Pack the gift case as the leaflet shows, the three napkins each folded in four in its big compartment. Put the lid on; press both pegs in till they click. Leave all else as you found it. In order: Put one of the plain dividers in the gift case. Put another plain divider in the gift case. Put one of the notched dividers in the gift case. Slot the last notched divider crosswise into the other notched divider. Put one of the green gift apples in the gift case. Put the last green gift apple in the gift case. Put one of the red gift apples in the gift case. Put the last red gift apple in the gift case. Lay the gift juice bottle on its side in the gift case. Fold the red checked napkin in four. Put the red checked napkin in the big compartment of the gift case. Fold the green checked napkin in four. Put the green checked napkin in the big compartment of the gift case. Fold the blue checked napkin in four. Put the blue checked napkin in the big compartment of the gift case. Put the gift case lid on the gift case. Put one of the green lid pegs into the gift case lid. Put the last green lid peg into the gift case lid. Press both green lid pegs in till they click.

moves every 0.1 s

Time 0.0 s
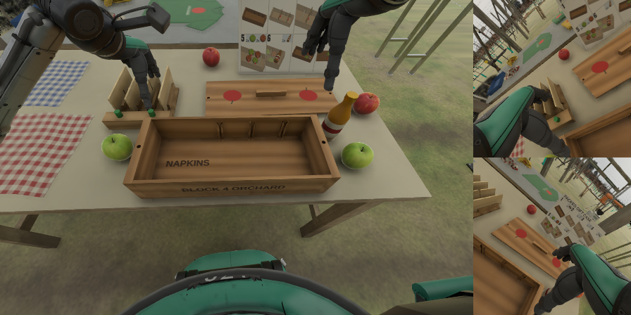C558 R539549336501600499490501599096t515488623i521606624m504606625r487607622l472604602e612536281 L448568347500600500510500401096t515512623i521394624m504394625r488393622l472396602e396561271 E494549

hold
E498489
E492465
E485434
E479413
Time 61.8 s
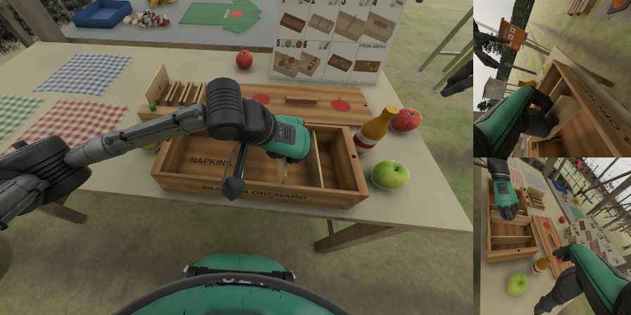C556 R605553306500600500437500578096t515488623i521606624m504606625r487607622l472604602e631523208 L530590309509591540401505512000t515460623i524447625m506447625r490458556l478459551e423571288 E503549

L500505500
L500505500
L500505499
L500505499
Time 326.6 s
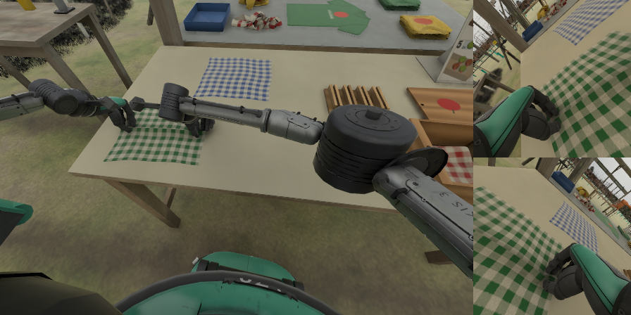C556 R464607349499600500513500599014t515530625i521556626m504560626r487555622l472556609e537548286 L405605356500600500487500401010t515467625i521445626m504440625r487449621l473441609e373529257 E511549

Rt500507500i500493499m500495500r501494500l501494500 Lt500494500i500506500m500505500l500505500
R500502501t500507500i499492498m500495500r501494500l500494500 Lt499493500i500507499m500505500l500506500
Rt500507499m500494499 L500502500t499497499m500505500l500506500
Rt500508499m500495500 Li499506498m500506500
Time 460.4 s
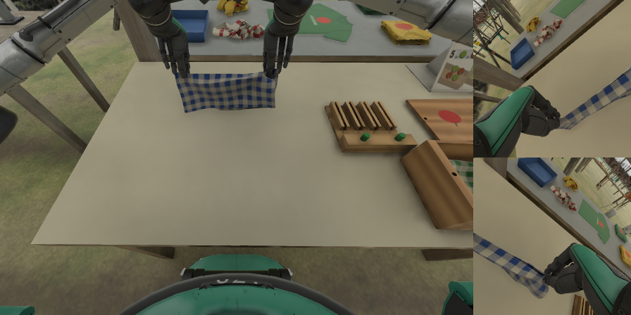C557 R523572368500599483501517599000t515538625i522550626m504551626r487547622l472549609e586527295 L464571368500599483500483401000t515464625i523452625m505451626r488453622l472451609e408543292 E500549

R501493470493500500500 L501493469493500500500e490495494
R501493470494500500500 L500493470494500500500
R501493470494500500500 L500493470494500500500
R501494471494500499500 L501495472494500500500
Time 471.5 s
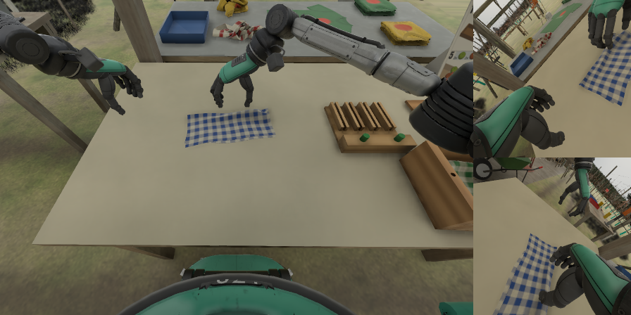C557 R499590357500600500400500505062t515508624i521585625m504585625r487585621l472588610e579543298 L427581351499600501469501405056t515489624i521418625m504418625r487417622l472415609e376541255 E500549

R500500499
hold
hold
R500501501500499500500t500499500i500501500m500501500r500501500l501501500
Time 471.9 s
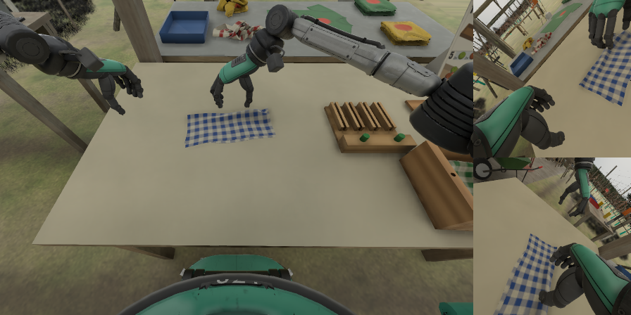C557 R499590357500600500400500505062t515508624i521585625m504585625r487585621l472588610e579543298 L427581351499600501469500405056t515489624i521418625m504418625r487417622l472415609e376541255 E500549

R499503501r500502500
R498506502500498500500m500501500e495500502
R497509503500497500500t500499500i500501500m500501500l500501500e492501503
R496512505500495500500m500501500e489503503
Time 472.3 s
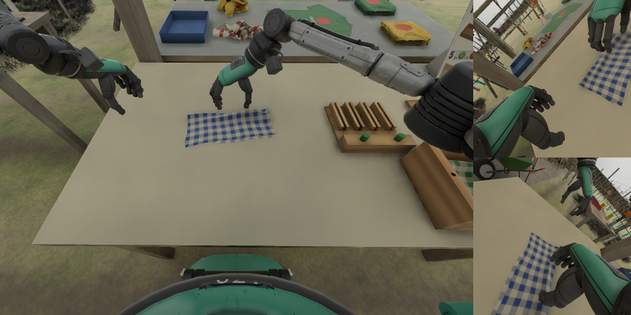C557 R498593358500600500400500502064t515507624i521586625m504586625r487587621l473589609e577543298 L428581351499600501469500405056t515489624i521418625m504418625r487417622l472415609e376541255 E500549

R495514505500494500500t500498500i500501500m500502500r500501500
R495515505500494500500m500501500
R495514505500495500500
R496513505500495500500
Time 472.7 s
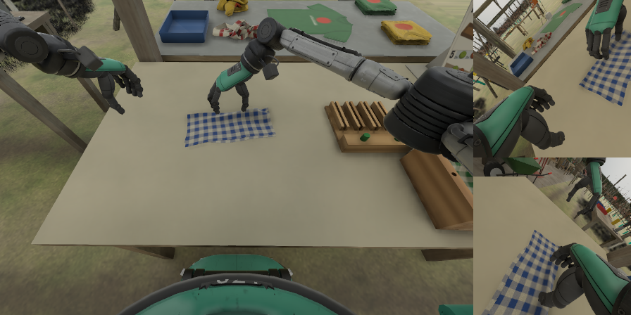C557 R496599360500600500400500494066t515506624i521587625m504587625r487588621l473589609e571545299 L427581351499600501469500405056t515489624i521418625m504418625r487417622l472415609e376541255 E500549

R496512505501496500500
R497512503501497500500
R498512501500498500500
R500511501
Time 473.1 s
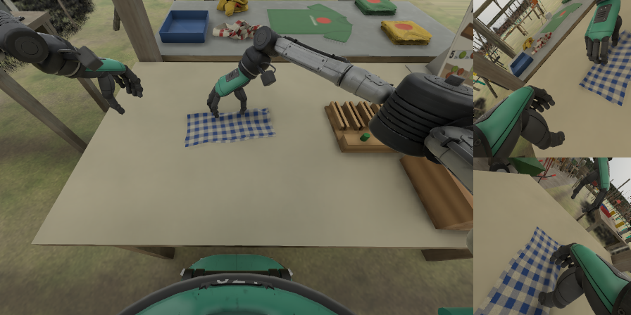C557 R495604361500600500401500490066t515506624i521587625m504587625r487588621l473589609e567548300 L428581351499600501469500405056t515489624i521418625m504418625r487417622l472415609e376541255 E500549

R500510500
R500510500
R500510500
R500509500
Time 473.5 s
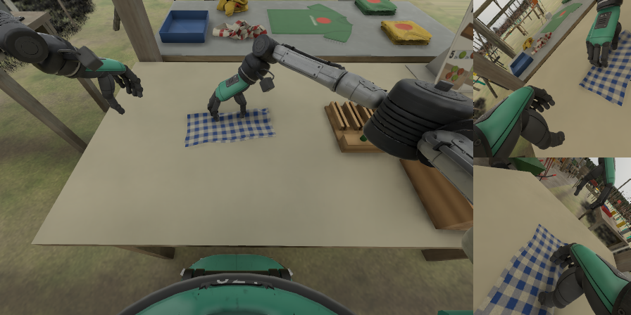C557 R495608361500600500401500490066t515506624i521587625m504587625r487588621l473589609e565550300 L427581351499600501469500405056t515489624i521418625m504418625r487417622l472415609e376541255 E500549

R500507500
R500505500
R500503500
hold
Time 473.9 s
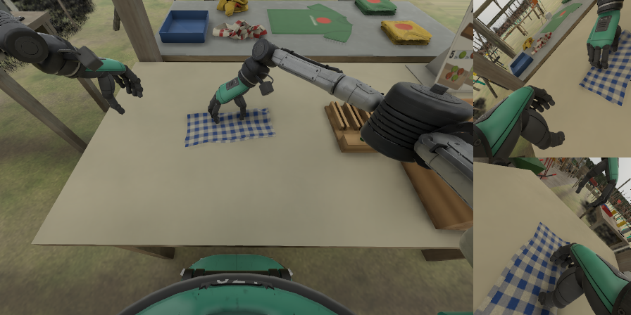C557 R495610361500600500400500490066t515506624i521587625m504587625r487588621l473589609e565551299 L427581351499600501469500405056t515489624i521418625m504418625r487417622l472415609e376541255 E500549

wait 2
R500500499
R500501499
R500502500
R500502500
R500502500
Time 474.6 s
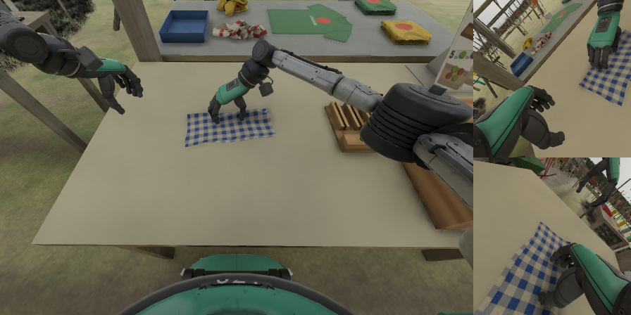C557 R495610361500600500400500490066t515506624i521587625m504587625r487588621l473589609e564551299 L427581351499600501469500405056t515489624i521418625m504418625r487417622l472415609e376541255 E500549

R500502500
R500502500
R500502499
Ri500501500
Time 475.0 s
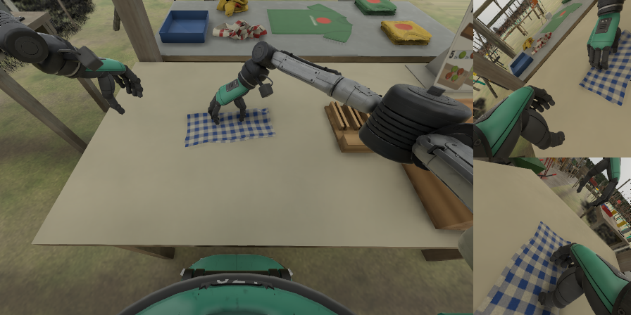C557 R495611361500600500401500490066t515506624i521587625m504587625r487588621l473589609e564552299 L427581351499600501469500405056t515489624i521418625m504418625r487417622l472415609e376541255 E500549

R501502500
Rm500501501
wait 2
Rt500502500m500500501r500499500
Rt500506500i500495500m500495500r500495500l500497500
Rl500497500
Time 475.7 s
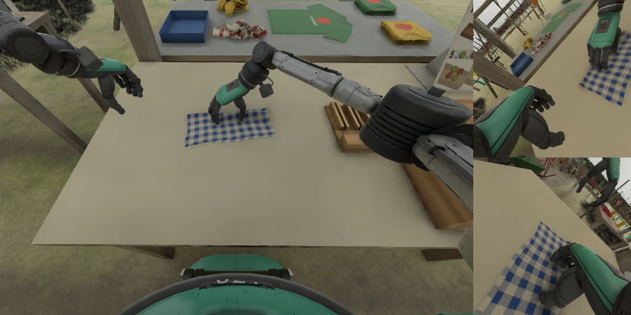C557 R495611361499600500401499490061t515509624i521585625m504586625r487585621l473585610e564552299 L427581351499600501469500405056t515489624i521418625m504418625r487417622l472415609e376541255 E500549

Rt500506500i500495500m500495500r500495500l500499499
Rt500505500i500495500m500495500r500495500l499502499
Rt500505500i500495500m500495500r500495500l499503498
Rt500504500i500495500m500495500r500495500l499505498
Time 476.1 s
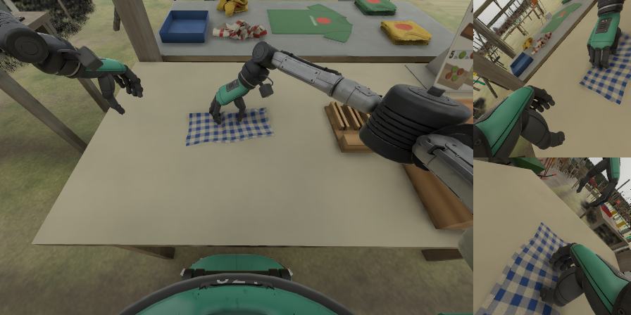C557 R495611361500600500401500490052t515514624i521580625m504580625r487579622l473582611e564552299 L428581351499600501469500405056t515489624i521418625m504418625r487417622l472415609e376541255 E500549

Rt500504500i500495500m500495500r500495500l499508498
Rt500504500i500495500m500495500r500495500
Rt500504500i500495500m500495500r500495500
Rt500504500i500495500m500495500r500495500
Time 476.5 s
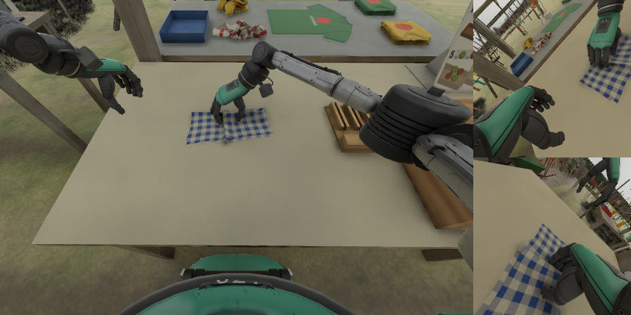C557 R495611361500600500401500490043t515517624i521576625m504574625r487572622l472590609e564552299 L428581351499600501469500405056t515489624i521418625m504418625r487417622l472415609e376541255 E500549

Rt500504500i500495500m500495500r500495500
R501501500t500504500i500495500m500495500r500495500
Rt500504500i500495500m500495500r500495500
R500502500t500504500i500495500m500495500r500495500
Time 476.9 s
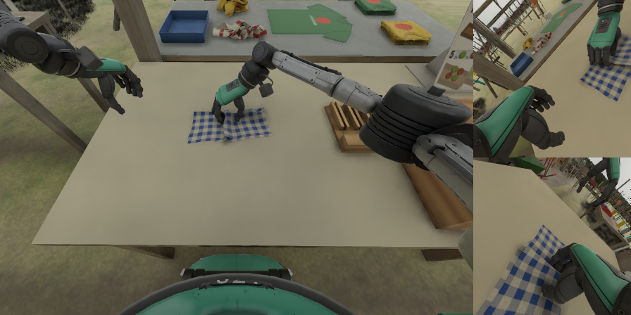C557 R495611361500600500401500490033t515521624i521571626m504568625r487566622l472590609e564552299 L427581351499600501469500405056t515489624i521418625m504418625r487417622l472415609e376541255 E500549

Rt500504500i500494500m500495500r500495500
Rt500504500i500494500m500495500r500495500
Rt500504500i500494500m500495500r500495500
Rt500504500i500494500m500495500r500495500
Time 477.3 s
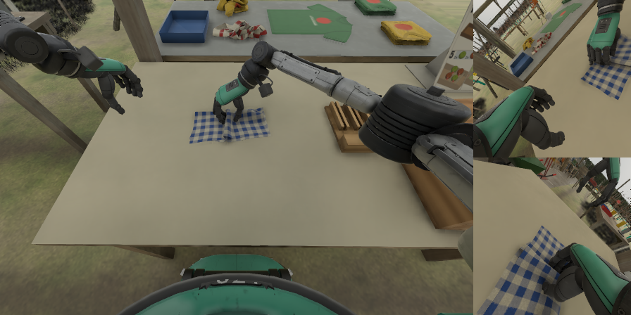C557 R494611361500600500400500490023t515525624i521564626m504561625r487560622l472590609e564552299 L427581351499600501469501405056t515489624i521418625m504418625r487417622l472415609e376541255 E500549

Rt500505500i500494500m500495500r500495500
Rt500505500i500493500m500495500r500495500
Rt500505500i500493500m500495500r500495500
R502502500t500505500i500493499m500495500r500494500
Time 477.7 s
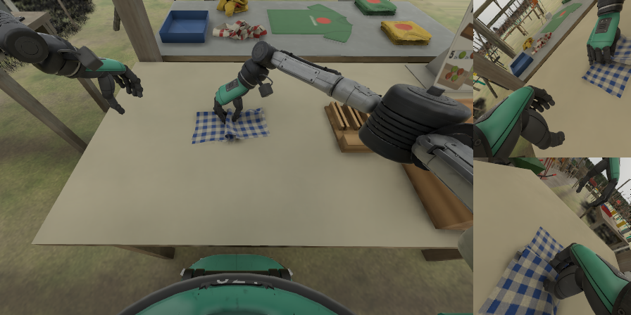C557 R494611361500600500400500490010t515531625i521557626m504555625r487554622l472590609e564552299 L427581351499600501469501405056t515489624i521418625m504418625r487417622l472415609e376541255 E500549

Rt500505500i500492499m500495500r500494500
Rt500505500i500493499m500495500r500494500
Rt500505500i500494499m500495500
Rt500506500i500495499m500495500
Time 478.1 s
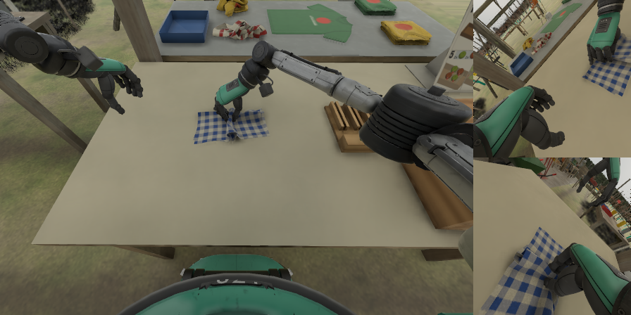C557 R495611361500600500400500490002t515534625i522551626m504550626r487547622l472590609e564551299 L427581351499600501469500405056t515489624i521418625m504418625r487417622l472415609e376541255 E500549

Rt500505499i499497499m500498499
R500502500t501512497i499494498m500496498
Rt502518494i499491496m501494497
Rt502519493i499491496
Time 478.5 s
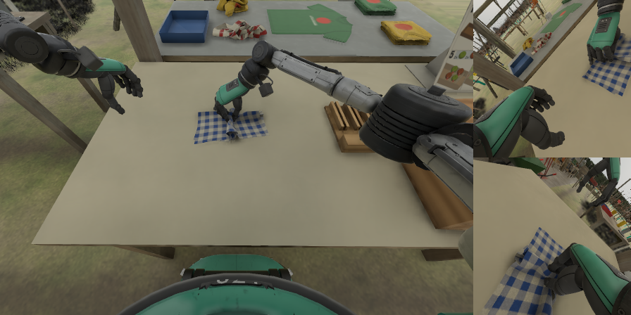C557 R495611361500600500400500490000t515535625i522550625m504550626r487547622l472590609e564551299 L427581351499600501469500405056t515489624i521418625m504418625r487417622l472415609e376541255 E500549

hold
R500501499t502518494m500493497
hold
hold
R500502500
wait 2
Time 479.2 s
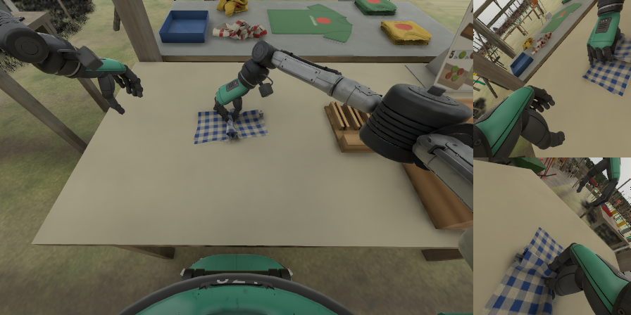C557 R495611361500600500401500490000t515535625i521550625m503549626r487547622l472590609e564551299 L427581351499600501469500405056t515489624i521418625m504418625r487417622l472415609e376541255 E500549

R500500500
hold
R501500499
R501498499
R501495499
R500493500
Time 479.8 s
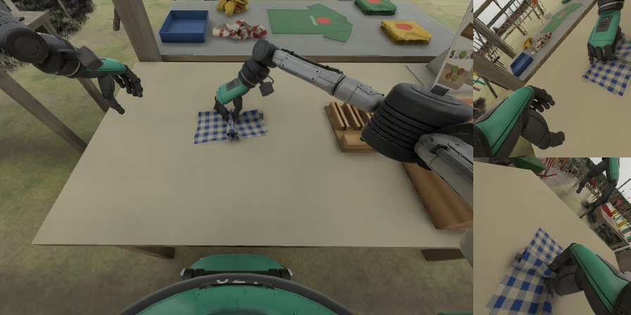C557 R495610361500600500401500490000t515535625i521550625m503549627r487547622l472590609e565551299 L427581351499600501469500405056t515489624i521418625m504418625r487417622l472415609e376541255 E500549

R500491500
R500490500
R500489500
R500488499
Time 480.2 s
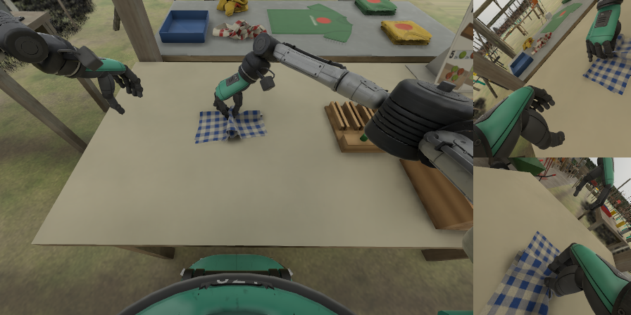C557 R495606361500600500400500490000t515535625i521550625m503549627r487547622l472590609e566550299 L427581351499600501469500405056t515489624i521418625m504418625r487417622l472415609e376541255 E500549

R500486499
R500484499
R500483499
R500483499
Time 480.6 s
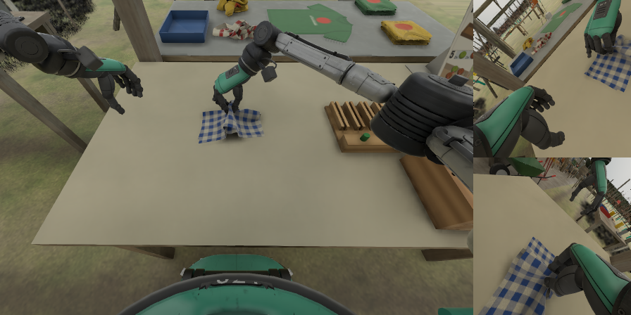C557 R495600361500600500401500490000t515535625i521550625m503549627r487547622l472590609e567548300 L427581351499600501469500405056t515489624i521418625m504418625r487417622l472415609e376541255 E500549

R500483499
R501483499
R501483498
R500483498
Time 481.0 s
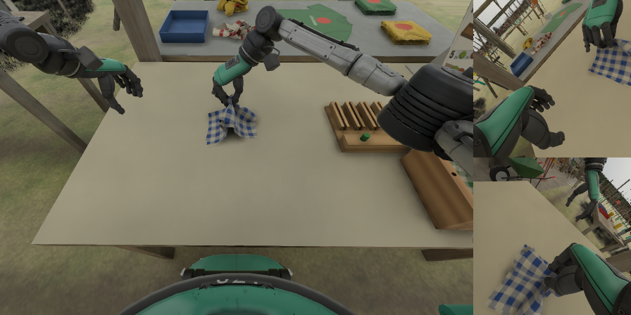C557 R495593360500600500400500490000t515536625i521550625m503549627r487547622l472590609e568545300 L427581351499600501469500405056t515489624i521418625m504418625r487417622l472415609e376541255 E500549

R500483499e503490501
R500483498e503490501
R501484498e504492500
R501483496e504493500
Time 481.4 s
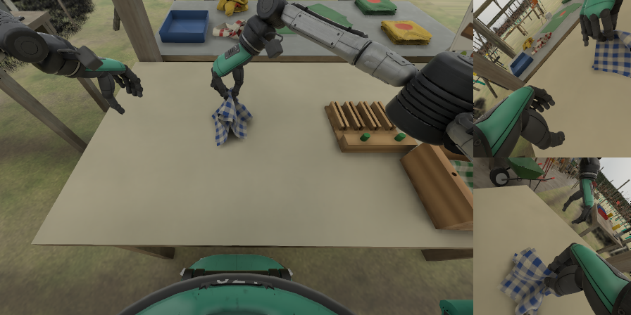C557 R495586359500600500400500490000t515536625i521550625m503549627r487547622l472590609e570541300 L428581351499600501469500405056t515489624i521418625m504418625r487417622l472415609e376541255 E500549

R501484496500501501500e506493500
R501483495
R502484494500502500500
R502483493
